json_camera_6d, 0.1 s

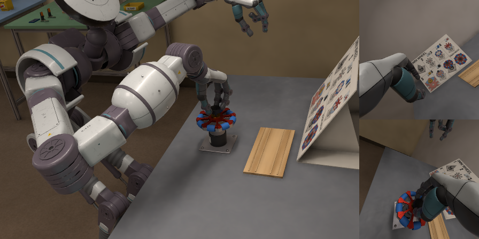R 115 -42 1367, 13 85 50, 75 -42 51, 28, tips 21 32 153, 34 79 154, 9 82 155. L 279 -326 1499, 43 83 36, -77 12 63, 22, tips 21 -29 153, 22 -87 155, 9 -55 92. Camera 815, -13 -85 -50
{"right": {"position": [0.115, -0.042, 1.367], "rotation": [-0.647, -0.309, 0.697, 0.751, -0.418, 0.511], "gripper": 0.028, "thumb": [0.021, 0.032, 0.153], "index": [0.034, 0.079, 0.154], "middle": [0.009, 0.082, 0.155]}, "left": {"position": [0.279, -0.326, 1.499], "rotation": [-0.476, 0.548, -0.688, -0.768, 0.122, 0.628], "gripper": 0.022, "thumb": [0.021, -0.029, 0.153], "index": [0.022, -0.087, 0.155], "middle": [0.009, -0.055, 0.092]}}

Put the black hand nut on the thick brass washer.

{"right": {"position": [0.115, -0.040, 1.369], "rotation": [-0.647, -0.310, 0.697, 0.751, -0.418, 0.512], "gripper": 0.013, "thumb": [0.022, 0.043, 0.151], "index": [0.033, 0.074, 0.153], "middle": [0.008, 0.075, 0.152]}, "left": {"position": [0.279, -0.326, 1.499], "rotation": [-0.476, 0.548, -0.688, -0.768, 0.122, 0.628], "gripper": 0.022, "thumb": [0.021, -0.028, 0.153], "index": [0.022, -0.086, 0.154], "middle": [0.009, -0.055, 0.092]}}
